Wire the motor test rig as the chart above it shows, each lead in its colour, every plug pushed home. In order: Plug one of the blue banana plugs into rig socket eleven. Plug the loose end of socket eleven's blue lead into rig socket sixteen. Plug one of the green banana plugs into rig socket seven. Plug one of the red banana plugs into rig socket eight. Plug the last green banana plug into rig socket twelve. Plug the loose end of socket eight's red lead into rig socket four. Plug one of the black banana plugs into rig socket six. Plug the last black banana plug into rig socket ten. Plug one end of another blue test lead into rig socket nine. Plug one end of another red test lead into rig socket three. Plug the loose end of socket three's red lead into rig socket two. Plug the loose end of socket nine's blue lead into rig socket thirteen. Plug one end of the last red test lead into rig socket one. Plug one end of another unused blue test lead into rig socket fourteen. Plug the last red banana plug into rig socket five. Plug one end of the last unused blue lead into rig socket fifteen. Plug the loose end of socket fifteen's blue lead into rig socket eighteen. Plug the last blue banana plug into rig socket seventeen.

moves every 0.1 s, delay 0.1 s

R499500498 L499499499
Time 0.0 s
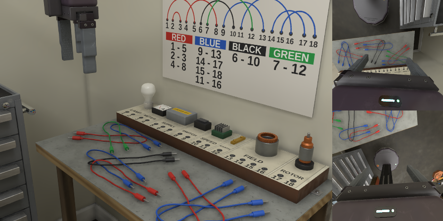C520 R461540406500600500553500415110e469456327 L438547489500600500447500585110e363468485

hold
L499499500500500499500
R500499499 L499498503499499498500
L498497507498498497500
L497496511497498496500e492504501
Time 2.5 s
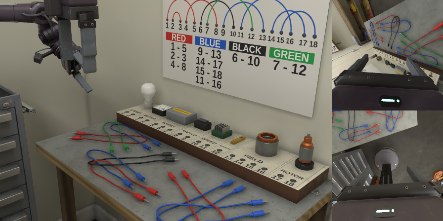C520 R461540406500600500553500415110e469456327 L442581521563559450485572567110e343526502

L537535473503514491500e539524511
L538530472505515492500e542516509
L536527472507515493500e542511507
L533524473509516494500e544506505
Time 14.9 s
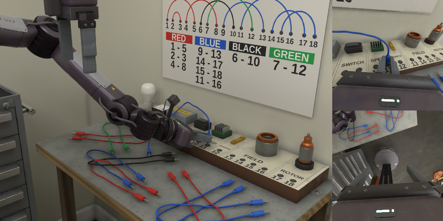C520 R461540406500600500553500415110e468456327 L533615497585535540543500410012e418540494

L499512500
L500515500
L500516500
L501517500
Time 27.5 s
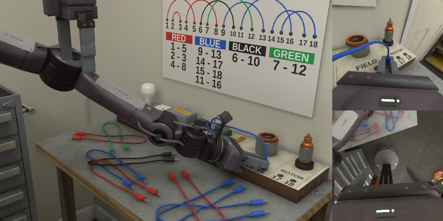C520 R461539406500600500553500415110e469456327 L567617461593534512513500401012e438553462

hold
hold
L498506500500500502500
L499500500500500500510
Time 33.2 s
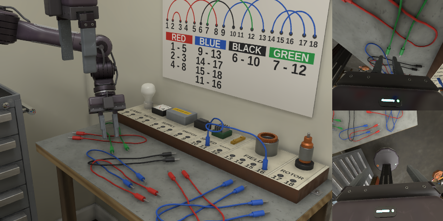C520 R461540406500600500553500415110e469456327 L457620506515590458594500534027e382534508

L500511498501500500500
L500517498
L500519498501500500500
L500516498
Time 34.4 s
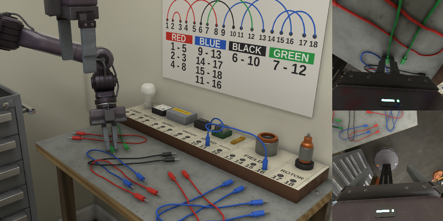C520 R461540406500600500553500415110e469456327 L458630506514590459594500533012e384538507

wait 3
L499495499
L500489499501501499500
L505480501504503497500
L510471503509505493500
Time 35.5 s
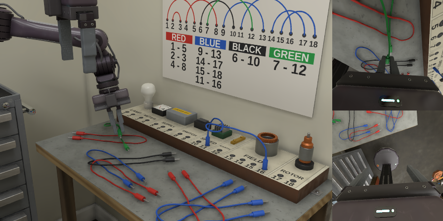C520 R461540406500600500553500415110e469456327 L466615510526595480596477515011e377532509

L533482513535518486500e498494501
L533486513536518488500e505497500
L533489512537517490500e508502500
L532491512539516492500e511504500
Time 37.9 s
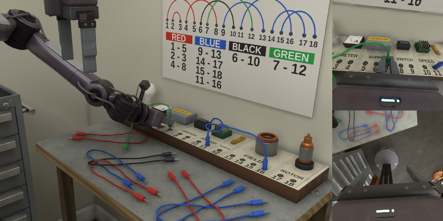C520 R461539406500600500553500415110e469456327 L504614527566543562568500427011e396536505

L499504498
hold
hold
L499507498
L500510499
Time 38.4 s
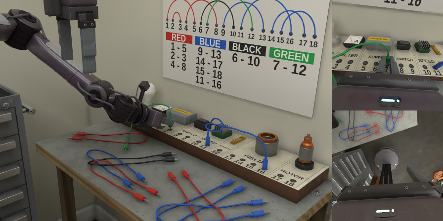C520 R461540406500600500553500415110e469456327 L504614527566542562568500427011e397536505

L500512499
L500514499
L500517499
L500518499
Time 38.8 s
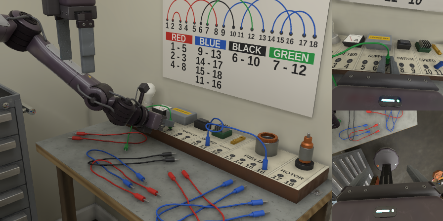C520 R461539405500600500553500415110e469456327 L504615527566541562569500427012e398538504

L500518499
hold
hold
hold
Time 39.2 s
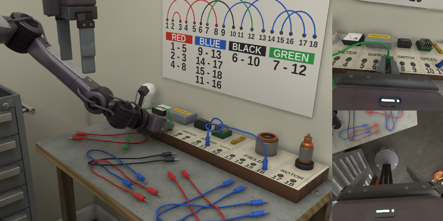C520 R461540406500600500553500415110e469456327 L504617527566541563569500428011e399539504

L500506499499501501500
L499501499500501500510
L499500499
L500500499500500500500
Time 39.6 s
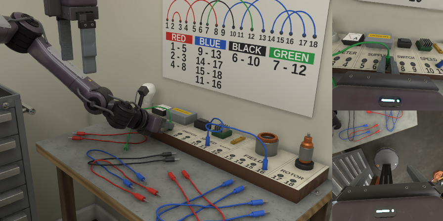C520 R462540406500600500553500415110e469456327 L504617527567540563569500427011e398538504

hold
hold
hold
hold
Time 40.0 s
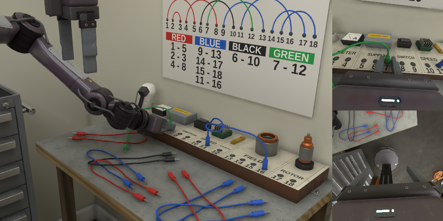C520 R462540406500600500553500415110e469456327 L505617527567540563569500427021e399538504

hold
hold
L496497496
L492494492
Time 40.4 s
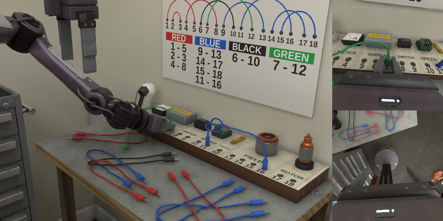C520 R461539406500600500553500415110e469456327 L504617527567540563569499427021e398538504

L485488488500501503500
L478483484500501507503
L472480486498502513500e468493508
L468478489497503519500e461497507
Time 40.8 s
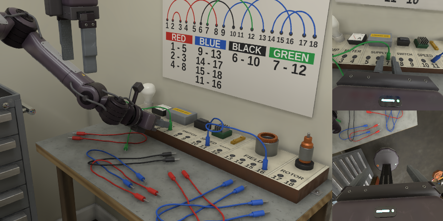C520 R461540406500600500553500415110e469456327 L498613522565544562568503427021e392534507

L464480495497505523500e465498505
L460487503496507526500
L456493508495508528500
L449496512493510532500
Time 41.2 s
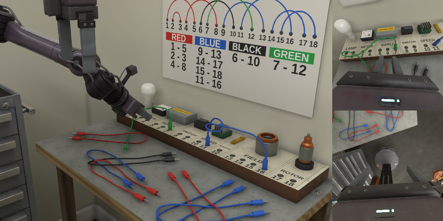C520 R461539406500600500553500415110e469456327 L483605520552566555558520421024e377532509

L440499516490512537500
L434502519488514538500
L433505518485515538500e505486502
Re501500502 L437510517483516536500e517482501
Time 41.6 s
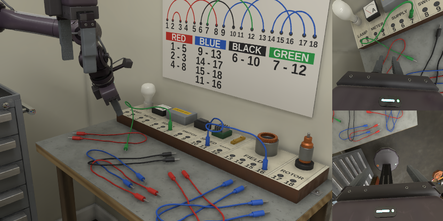C520 R461540406500600500553500415110e469456327 L458605527520590538528532409024e373526509

Re501500502 L443516516482516533500e528481500
L452521513483514528500e534487498
L463525510486511522500e538496496
L475522505490508515500e533503495
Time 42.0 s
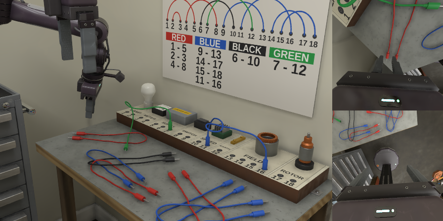C520 R461540406500600500553500415110e469456327 L434612534480597513494512401024e382520509

L487516502494504509500e525506497
L495508500497502504500e516505497
L498502498e507501499
hold
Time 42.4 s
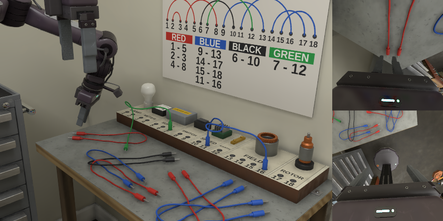C520 R461539406500600500553500415110e469456327 L427620536465594505484499401024e392521508

hold
L500499499
hold
hold
hold
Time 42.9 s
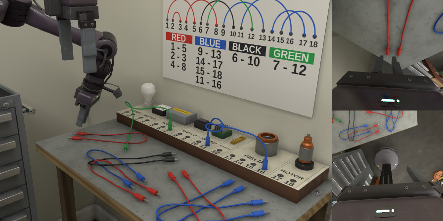C520 R461540406500600500553500415110e469456327 L427620536465594505484499401024e392521508

L500505499501499500500
L500512500501497499500e509501498
L500517500
L500518500501498500500
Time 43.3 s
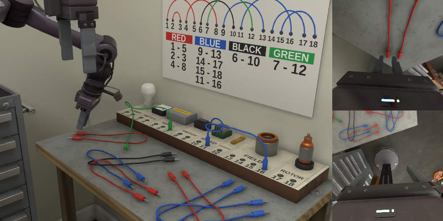C520 R461540406500600500553500415110e469456327 L427624537466594504487500401024e393521507

L499516499
L500509499
L500503498500500499500
hold
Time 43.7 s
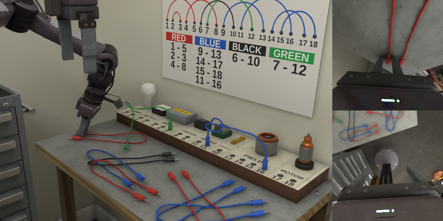C520 R461540406500600500553500415110e469456327 L427630537465594505488501401024e396524507

hold
L499500499500500500476
hold
hold
hold
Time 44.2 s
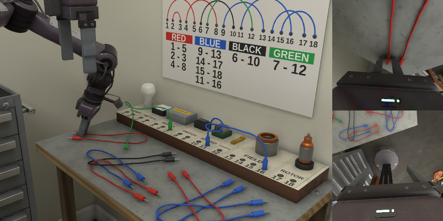C520 R461540406500600500553500415110e469456327 L427630537466594504488500401024e395524507

hold
hold
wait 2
L501496498
L503490497
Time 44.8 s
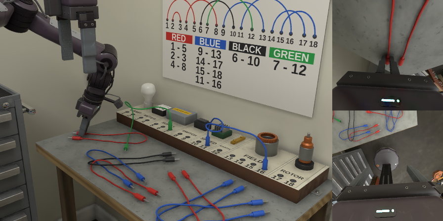C520 R461540406500600500553500415110e469456327 L427630537466594504488500401012e395524507

L507481493503498496500
L511474487507495492500
L513473478511492486500
L516474470515489480500
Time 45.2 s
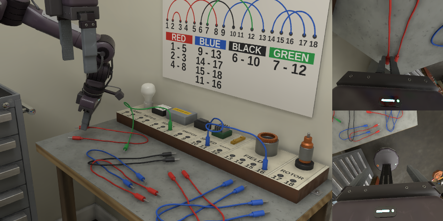C520 R461540406500600499553500415110e469456327 L431622533474596510493508401012e390520508

L520476465517487474500
L526477460517485468500
L531479456517484464500
L535481455516484461500e484507498
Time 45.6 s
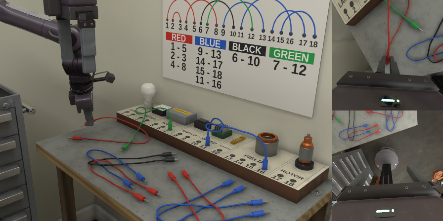C520 R461539406500600500553500415110e469456327 L441611518511594533523530407012e369518509

L541483460514486460500e502507502
L550485472511488462500e519508502
L555487486508491468500e530506502
L556490499506494475500
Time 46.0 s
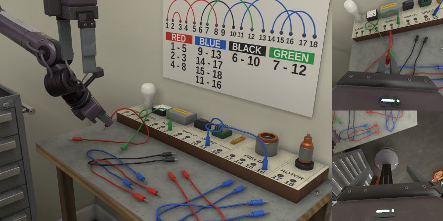C520 R461539406500600500553500415110e469456327 L461604503549568555557523421012e369521509

L556492508504496481500
L556493513503498485500
L555493516503499488500
L554493518503499489500
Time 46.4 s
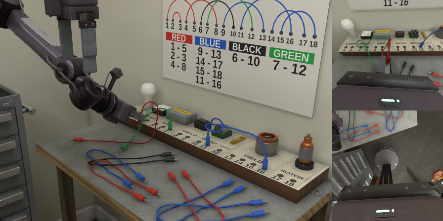C520 R461540406500600500553500415110e469456327 L485601507561549562567509426012e385522509

L551495517502499489500
L546499515502500491500
L537505513502500493500
L525512510
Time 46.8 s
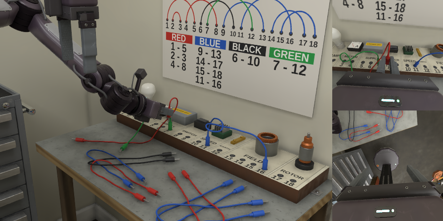C520 R461540406500600500553500415110e469456327 L505600514567538564569501428012e400523505

L513516507501501499500e520507491
L506517504501501499500
L504513503
L502510501
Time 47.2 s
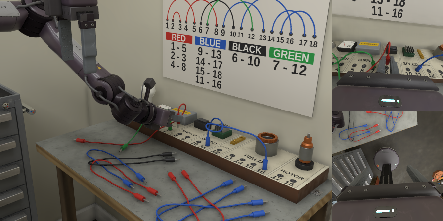C520 R461540406500600500553500415110e469457327 L511607517568536564569499427012e409527502

L500506500
hold
hold
hold
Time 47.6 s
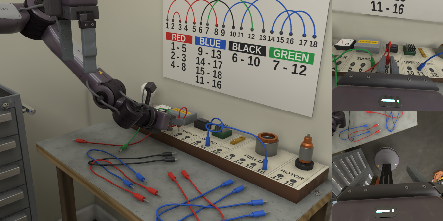C520 R461540406500600500553500415110e469457327 L512610518568536564569499427012e410528501

hold
hold
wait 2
L499499500
hold
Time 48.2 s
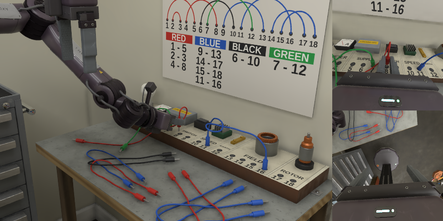C520 R461540406500600500553500415110e469457327 L512610518568536564569499427012e410528501

hold
hold
L500501499501500500500
L500503500e500508499
L502506501e501511498
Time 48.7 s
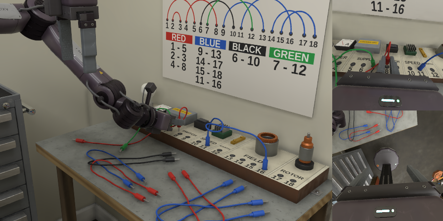C520 R461540406500600500553500415110e469457327 L512610518568535564569500427012e410528501

L502507502e503510497
L501507500e503509497
L499507498
L499507499
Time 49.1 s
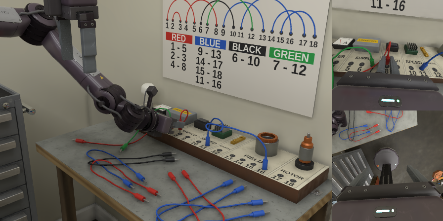C520 R461540406500600500553500415110e469456327 L512613518568535564569500427012e411532500

hold
hold
hold
L499504499
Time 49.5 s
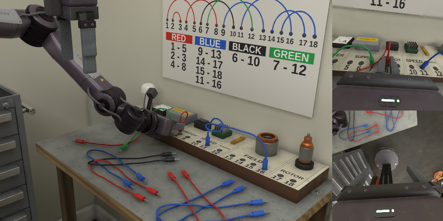C520 R461540406500600500553500415110e469456327 L513614518568535564569500427012e411533500

L499508499
L500510499
L500511499e502511497
L500513500e499514498
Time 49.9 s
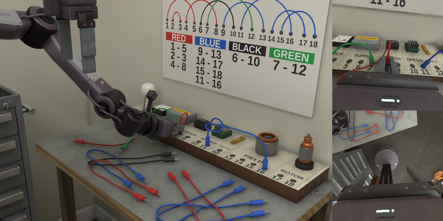C520 R461539406500600500553500415110e469456327 L512616518568534565569500428012e412534499

L500514500
L499513500
hold
hold
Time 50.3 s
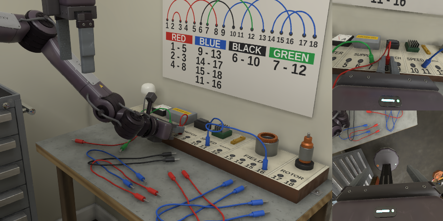C520 R461539405500600500553500415110e469456327 L512616518568533565569499428012e412537498

hold
L500506499499500502500
L499501499500500501510
L499499499500500500500
